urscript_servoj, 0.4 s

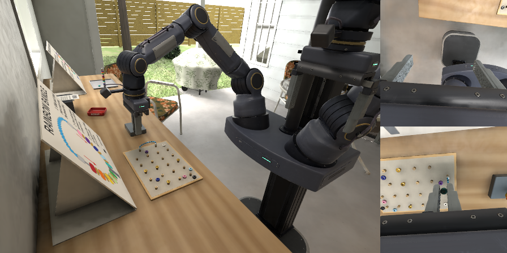R joints 3 43 13 74 -31 68 18, 569 -198 107, 1 0 -100, 2 -100 0, 12. L joints -25 -4 -11 100 -20 90 15, 341 244 305, 0 0 -100, 0 -100 0, 110. Torso joints 527. Base. Camera 765 430 466, -49 -74 -47, -85 53 5
servoj([0.0534, 0.7562, 0.2306, 1.2989, -0.5467, 1.1934, 0.3221]) # right
rq_move(228) # right
servoj([-0.4385, -0.0716, -0.1878, 1.7375, -0.3513, 1.5660, 0.2698]) # left
rq_move(0) # left
set_torso([0.527])
set_base([0.000, 0.000, 0.0000])

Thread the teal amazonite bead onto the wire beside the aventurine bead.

servoj([0.2245, 0.6502, 0.2273, 1.3272, -0.5192, 1.2105, 0.1381]) # right
rq_move(255) # right
servoj([-0.4389, -0.0714, -0.1873, 1.7365, -0.3520, 1.5670, 0.2705]) # left
set_base([0.000, 0.000, -0.0001])
